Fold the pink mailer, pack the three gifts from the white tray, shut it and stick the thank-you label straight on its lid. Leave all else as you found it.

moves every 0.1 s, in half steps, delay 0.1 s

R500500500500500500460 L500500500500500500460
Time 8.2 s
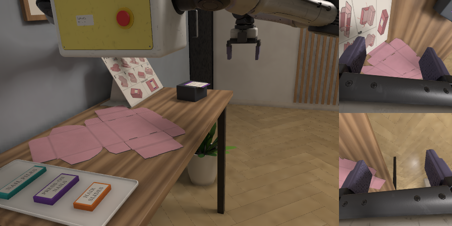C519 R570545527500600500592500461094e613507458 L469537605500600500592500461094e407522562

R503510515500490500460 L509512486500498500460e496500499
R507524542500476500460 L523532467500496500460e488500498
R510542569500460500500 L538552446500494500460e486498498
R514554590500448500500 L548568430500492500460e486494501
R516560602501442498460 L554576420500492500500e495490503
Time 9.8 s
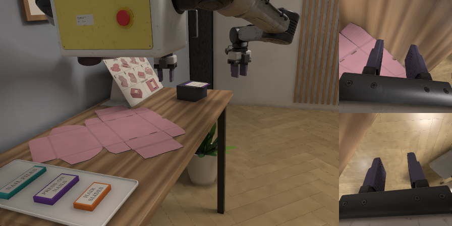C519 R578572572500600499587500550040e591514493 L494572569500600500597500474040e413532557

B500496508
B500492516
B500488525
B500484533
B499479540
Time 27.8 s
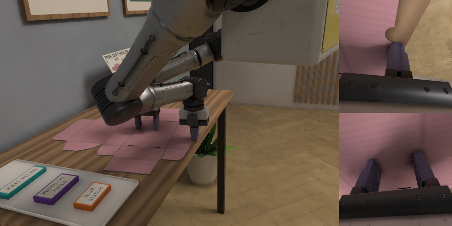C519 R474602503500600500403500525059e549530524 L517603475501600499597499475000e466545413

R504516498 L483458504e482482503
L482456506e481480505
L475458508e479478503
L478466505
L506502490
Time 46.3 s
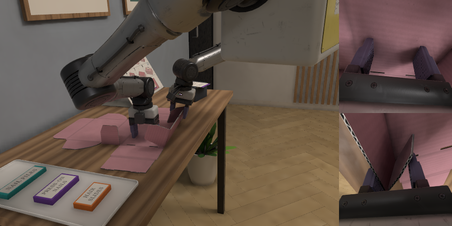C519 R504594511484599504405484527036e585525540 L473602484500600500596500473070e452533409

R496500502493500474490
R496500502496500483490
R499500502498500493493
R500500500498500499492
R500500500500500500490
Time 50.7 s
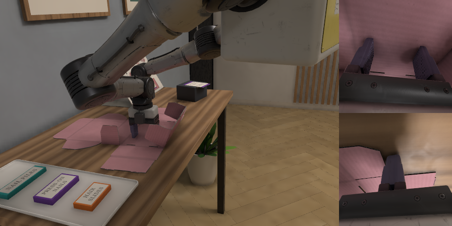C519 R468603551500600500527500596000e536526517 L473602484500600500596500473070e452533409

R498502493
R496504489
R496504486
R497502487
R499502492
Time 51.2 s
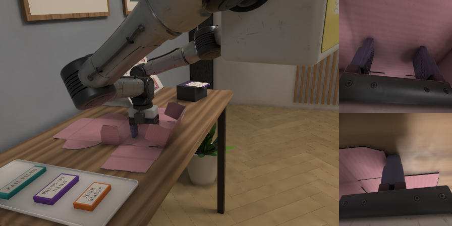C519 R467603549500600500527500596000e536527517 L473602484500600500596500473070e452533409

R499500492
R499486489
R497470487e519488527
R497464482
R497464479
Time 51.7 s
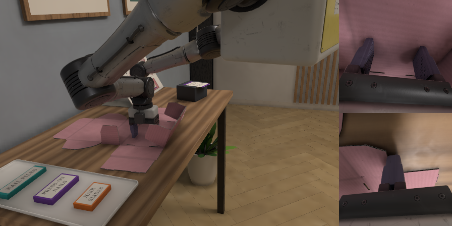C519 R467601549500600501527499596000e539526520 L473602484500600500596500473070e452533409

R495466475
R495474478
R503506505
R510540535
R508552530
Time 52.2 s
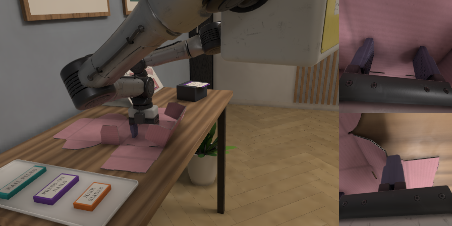C519 R467593546500600501527499596000e542524524 L473602484500600500596500473070e452533409

R504544508
R499528489
R497506485
R494474482
R492452478
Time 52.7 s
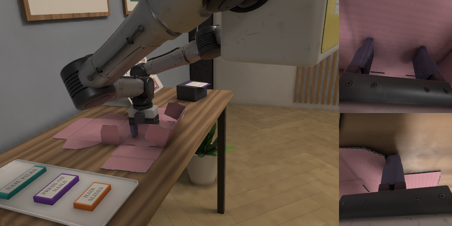C519 R467602549500600500527500596000e538526519 L473602484500600500596500473070e452533409

R490448468
R488456461
R488468456
R486478452e502494504
R487490447e496496499
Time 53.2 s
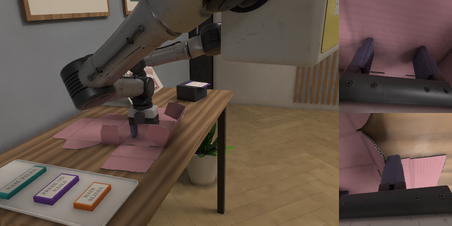C519 R465591541500600500527500596000e543524524 L473602484500600500596500473070e452533409

R485498446
R487504450
R488508456
R490514463
R491520464
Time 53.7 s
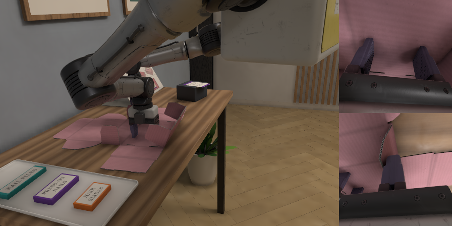C519 R461590528500600500527500596000e541525522 L473602484500600500596500473070e452533409

R491528467
R493532471
R494536479
R497538485
R499526492
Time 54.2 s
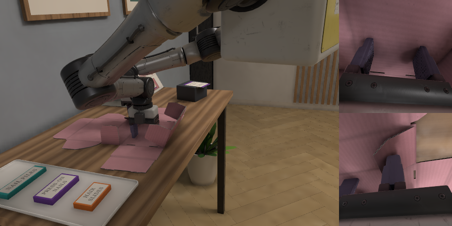C519 R459597520500600500527500596000e538529517 L473602484500600500596500473070e452533409

hold
hold
hold
hold
R495474512
R486450522502494501500
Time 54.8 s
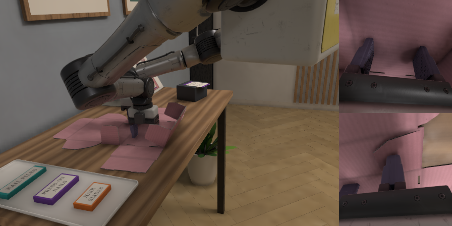C519 R459600519500600500527500596000e537530515 L473602484500600500596500473070e452533409

R478448529506470505500
R475466523512442507500
R475480521516422508500e494476510
R475486518518414510500e497478513
R475488518519412511500
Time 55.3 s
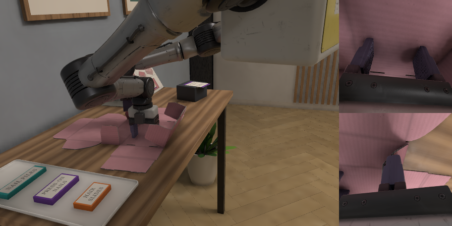C519 R453590525493599508483491598000e536524518 L473602484500600500596500473070e452533409

R475490518519412511500
R473490517519412511500
R473490517519412511500
R476494516519416511500
R482500519518424510500
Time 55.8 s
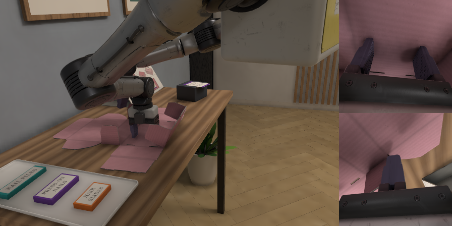C519 R446587530474596512420472553000e536521521 L473602484500600500596500473070e452533409

R499518520510450506500
R516532521505478504500
R528528510e521508515
R530510499500500500500
R530482492
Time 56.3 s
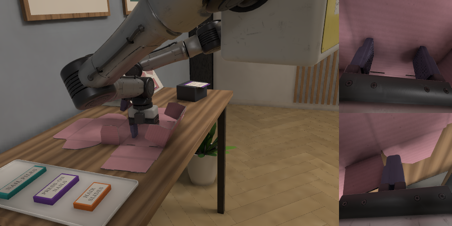C519 R448592533467594509410465525000e540522523 L473602484500600500596500473070e452533409

R533464491
R539460491
R543464489
R546472486
R548478486
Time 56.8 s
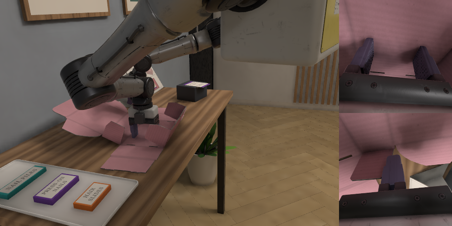C519 R457583531466594509410465525000e550519532 L473602484500600500596500473070e452533409

R553490487
R554496485
R555506484
R555512484
R551518486
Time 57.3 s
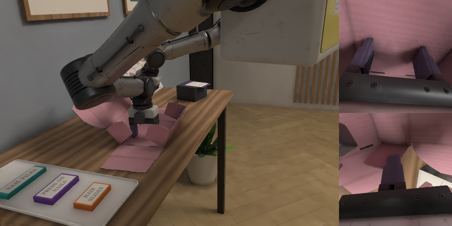C519 R468580528466594509410465525000e562518538 L473602484500600500596500473070e452533409

R544522488
R537524490
R530524492 L498514496500500500506
R522524492 L502486491
R518522494e509502502 L506450484
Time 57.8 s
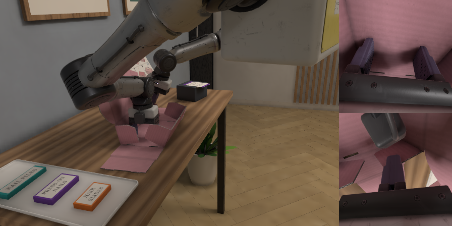C519 R479584525467594509410465525000e571519540 L473602484500600500596500473070e452533409

R511520493 L511404481
R503514497 L513384472
L526404444e458462462
L537442416
L538474412
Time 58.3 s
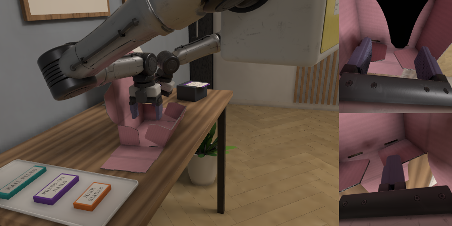C519 R481586525467594509410465525000e572519541 L478580475500600501596500472076e444525403

L531492429498498499500
L516518459
L503536484
L479534503
L460522511
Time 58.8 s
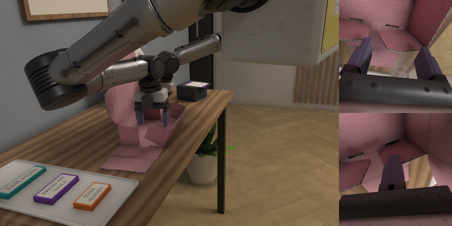C519 R482586524467594509410465525000e572519541 L483583463500600500596500473076e441527393

L447512513
L450514510
L468516507
L485516503
L494516500
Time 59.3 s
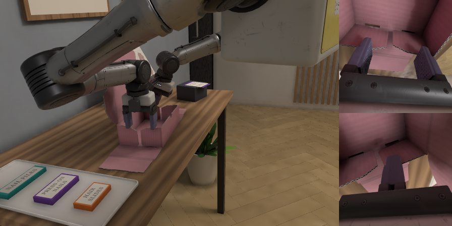C519 R481586524467594509410465525000e572519541 L473585466501600500596499473074e440526392

hold
L497516497
hold
R500504500498500499540
R502484507498502499540
R506464521498508499540
R514460546498532499540
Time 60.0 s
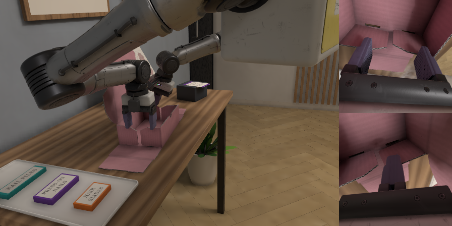C519 R482585525467594509410466526000e573519541 L472585466500600500596500473075e440526392

R524474565495558496540
R532492574494576495540
R535502579493584496540
R536506582493586496540
R536506582493586496540e503500500
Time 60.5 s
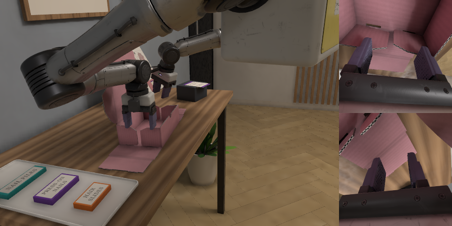C519 R488580541477595520434470569045e578517543 L472585466500600500596500473075e440526392

R537506581494586495540e500498500
R538506579494586495500e496502499
R535510576493584496500e490506497
R534518575493578496500e487506494
R529540571497554497500
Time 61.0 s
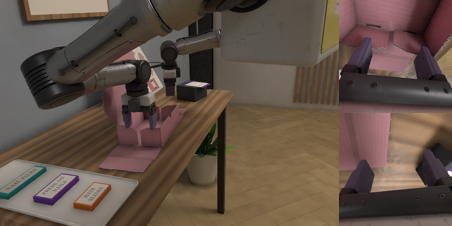C519 R498581562499597523503478597090e577518543 L472585466500600500596500473075e440526392

R524562565498528499500
R515572541
R507568519
R500550506
R502530501
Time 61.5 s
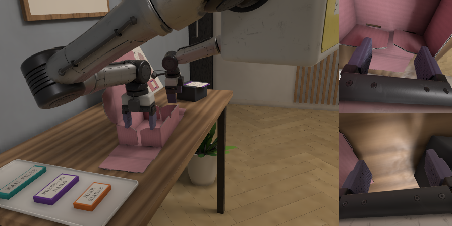C519 R503594576506598519529480594094e572523539 L472585466500600500596501473075e440526392

R500512500
hold
hold
R498502490
R496504483
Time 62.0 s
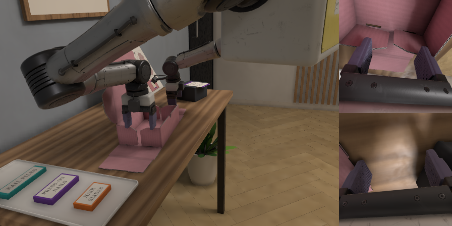C519 R503600576505598520528479594094e571525538 L472585466500600500596501473075e440526392

R496504483
R496502486
hold
R499500492
R499492492
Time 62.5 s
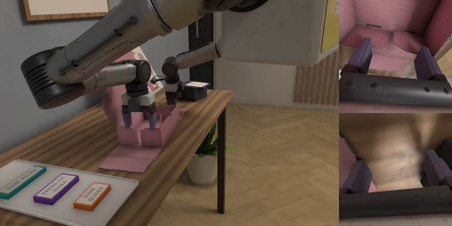C519 R502600574506598520528479594093e571526538 L472585466500600500596501473075e440526392

R498484490498502499500
R495478491
R495474488
R494464485
R493458481
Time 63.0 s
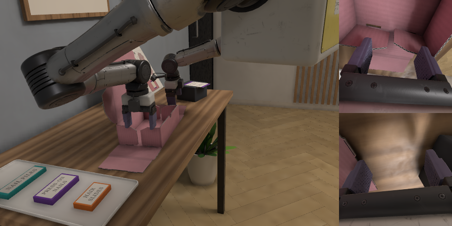C519 R502596573507598521528478593093e573524539 L472585466500600500596501473075e440526392

R491454479e510476513
R491454477
R491454474
R490456468
R487454460499500502500
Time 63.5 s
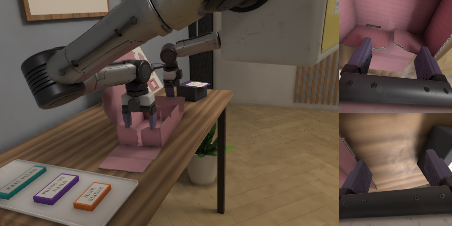C519 R501584569507598521528478594093e575519542 L472585466500600500596500473075e440526392

R487454463
R498470499
R512496542
R519536565
R519570565
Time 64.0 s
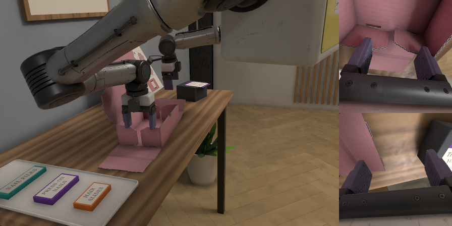C519 R501576567506598520528479594094e577516543 L472585466500600501596500473075e440526392

R512594539
R505594512
R500578494e479528482
R498552490
R498524490
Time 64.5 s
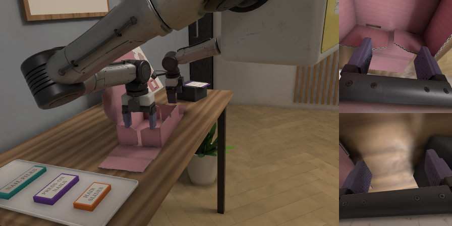C519 R503596576506598520528479594094e572524539 L472585466500600501596500473075e440526392

R496508486
R496494483496500502500
R494482482490500502500
R492456475483500504500
R488434464479500506500
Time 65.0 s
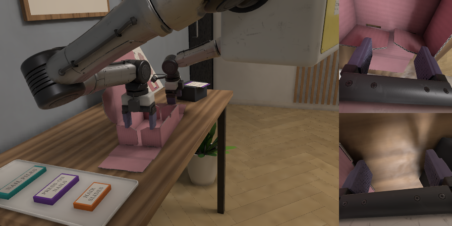C519 R502597574505598517529482594093e572524539 L472585466500600500596500473075e440526392

R484426447478500508500
R480432431478500508500
R474438416485500506500
R471446407493500502500
R472460406e489492501
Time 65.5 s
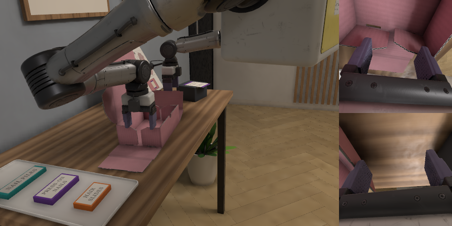C519 R498580560500600501529499596094e577520542 L472585466500600500596500473075e440526392

R472474409
R472490412
R474504416
R477518421
R479528428
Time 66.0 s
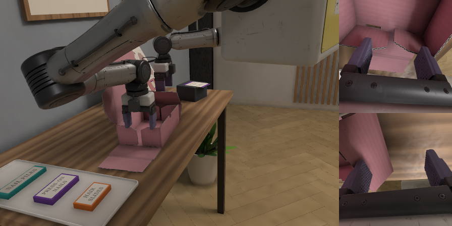C519 R492574539500600500529500596094e573520541 L472585466500600501596500473075e440526392

R483534439
R486536449
R490538465
R494540479
R498540490
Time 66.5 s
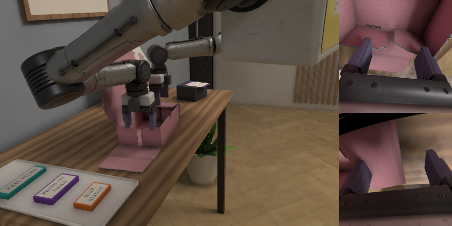C519 R487582522500600500529500596094e567527536 L472585466500600501596500473075e440526392

R501538496
R503534505
R504530508
R503520505
hold
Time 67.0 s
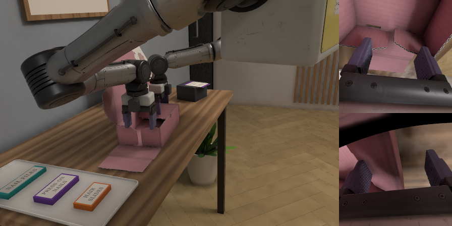C519 R487591522500600500529500596094e567531533 L472585466500600501596500473075e440526392

hold
hold
R501512498500500500460
R501522498500500500460e494502498
R501524498501500498460
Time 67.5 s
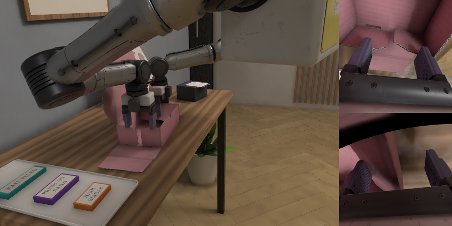C519 R487593523499600499529501596093e567531533 L472585466500600501596500473075e440526392

R500518500501500498460
R500512500500500500460
R500508500500500500460
R502504501500500500460
R502500501500500500460
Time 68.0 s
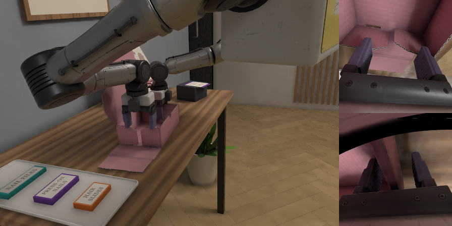C519 R487597522500600499529501596049e566532532 L472585466500600501596500473075e440526392

R500498503503500500460
R502498507503502500464
hold
hold
R502500501
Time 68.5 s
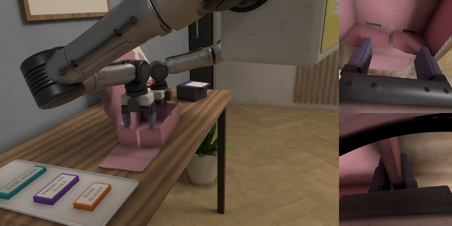C519 R487597523500600499529501596018e566532532 L472585466500600501596500473075e440526392

hold
hold
R501508493500500500497
R499514492
R499522492
R499528492
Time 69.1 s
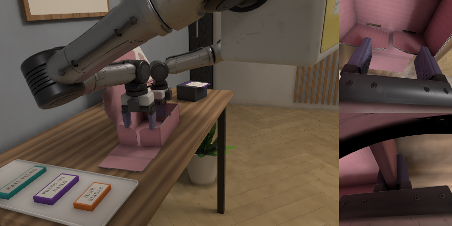C519 R487597523500600500529500596009e566532532 L472585467500600501596500473075e440526392

R499534492500500500509
R501538493
R502528491
R502530491
R502532491
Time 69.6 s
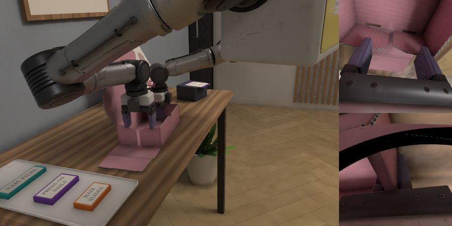C519 R487599523500600501529499596010e566533531 L472585467500600500596500473075e440526392

R502536491
R505538491
R500502494500500500500 L501500496
hold
hold
